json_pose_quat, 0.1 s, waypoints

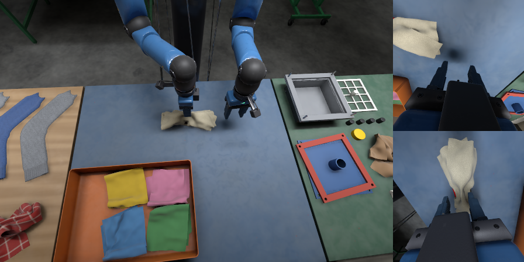R 380 8 84, 0 7 -100, 100 2 0, 45. L 400 194 85, 9 1 -100, -17 99 -1, 51. Base. Camera 738 10 704, -39 5 -92, 0 100 6
{"right": {"position": [0.380, 0.008, 0.084], "rotation": [0.025, -0.701, -0.713, -0.022], "gripper": 0.045}, "left": {"position": [0.400, 0.194, 0.085], "rotation": [0.044, -0.085, 0.995, -0.001], "gripper": 0.051}, "base": [0.000, 0.000, 0.000]}

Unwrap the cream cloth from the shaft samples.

{"right": {"position": [0.379, 0.008, 0.083]}, "left": {"rotation": [0.044, -0.087, 0.995, -0.015]}}
